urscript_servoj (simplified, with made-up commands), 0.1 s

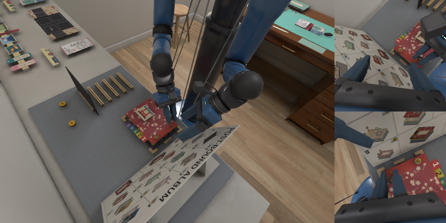R joints -47 5 105 14 -83 153, 364 168 100, 12 48 -87, 97 -25 0, 17. L joints 29 -16 140 34 -99 104, 399 253 197, 56 -32 -76, -76 -56 -32, 94. Torso joints 717. Base. Camera 651 390 670, -43 -37 -82, -74 67 8
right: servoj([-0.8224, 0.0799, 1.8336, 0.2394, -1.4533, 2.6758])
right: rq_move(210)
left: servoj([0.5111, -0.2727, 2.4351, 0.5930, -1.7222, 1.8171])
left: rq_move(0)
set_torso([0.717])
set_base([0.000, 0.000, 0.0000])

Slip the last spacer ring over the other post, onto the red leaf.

right: servoj([-0.8263, 0.0901, 1.8235, 0.2375, -1.4526, 2.6794])
right: rq_move(234)
left: servoj([0.5109, -0.2720, 2.4349, 0.5924, -1.7232, 1.8175])
set_base([0.000, 0.000, -0.0001])
